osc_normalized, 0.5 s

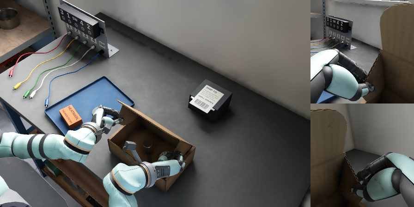R 460 -194 144, 75 33 -57, 47 -88 10, 0, tips 15 34 104, 20 48 106, 3 43 104. L 454 21 143, 77 -30 -57, -42 -90 -9, 0, tips 15 -31 104, 17 -45 105, 4 -41 105. Base. Camera 63 -451 928, 49 41 -76, 65 -76 1

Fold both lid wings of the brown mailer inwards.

[0.001, -0.001, -0.005, -0.002, -0.011, -0.023, 1.00, 0.000, 0.000, 0.000, 0.000, 0.000, 0.000, -0.001, 0.005, 0.006, 0.000, -0.003, -0.004, 0.003, -0.005, -0.005, 1.00, 0.003, 0.023, 0.013, 0.002, -0.012, 0.004, 0.000, -0.008, 0.006, 0.000, 0.000, 0.000]
